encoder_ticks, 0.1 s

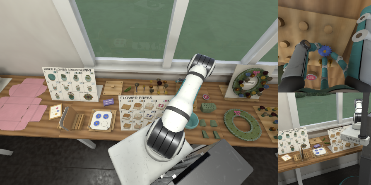R joints 63 71 65 0 44 26, 355 -587 36, 0 0 -100, 2 -100 0, 39, tips 0 -27 146, 113 -36 129, 16 22 147, -16 22 147, -113 -36 129. Torso joints 807. Base. Camera 3 145 943, 49 -30 -82, -52 -86 0
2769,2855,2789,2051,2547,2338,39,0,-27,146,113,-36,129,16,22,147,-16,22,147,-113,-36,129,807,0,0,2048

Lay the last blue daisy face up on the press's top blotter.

2769,2857,2788,2051,2547,2338,23,0,-20,146,113,-36,130,12,16,147,-12,16,147,-112,-36,130,807,0,0,2048
